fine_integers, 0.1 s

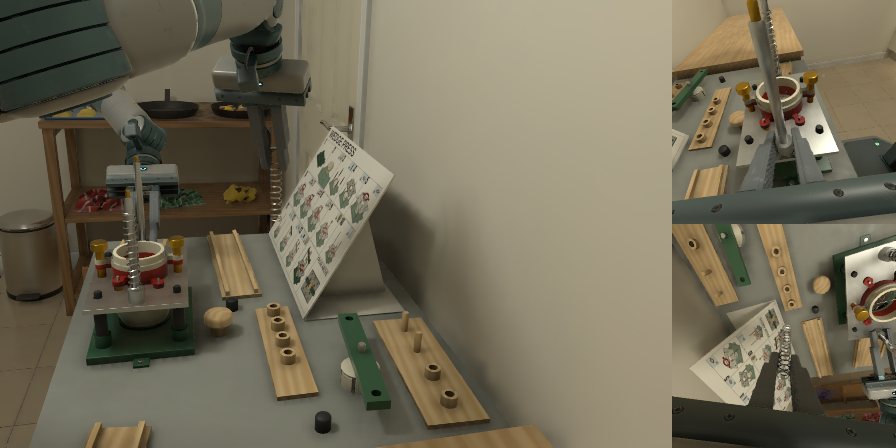R 677 -41 1097, 19 38 -90, -90 43 -1, 18. L 461 94 916, -1 -83 -56, -100 1 -1, 24. Base. Camera 536 -932 1326, 25 90 -35, 97 -25 4
67728,-4122,109657,-14717,23162,3203,1788,46121,9432,91584,16150,-16422,8686,2378,0,0,0

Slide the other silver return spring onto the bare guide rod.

61634,-1601,112971,-16296,22345,3669,959,46066,9444,91345,16175,-16475,8678,1388,-7,-5,-2
